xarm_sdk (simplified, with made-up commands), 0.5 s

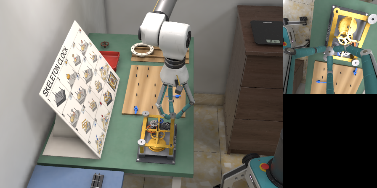R 552 63 104, 0 0 -100, 84 -55 0, 17, tips 0 -17 198, 13 8 199, -12 7 198. Base. Camera 770 931 946, -10 -76 -65, -99 15 -2
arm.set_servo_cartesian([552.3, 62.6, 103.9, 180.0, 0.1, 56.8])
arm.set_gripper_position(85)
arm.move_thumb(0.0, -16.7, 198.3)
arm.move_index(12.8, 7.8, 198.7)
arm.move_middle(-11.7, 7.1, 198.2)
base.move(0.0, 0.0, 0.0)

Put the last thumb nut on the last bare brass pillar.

arm.set_servo_cartesian([571.6, 141.0, 106.7, 179.8, -0.1, 114.8])
arm.set_gripper_position(14)
arm.move_thumb(0.0, 0.5, 192.2)
arm.move_index(-8.2, -6.8, 188.7)
arm.move_middle(8.9, -6.7, 188.4)
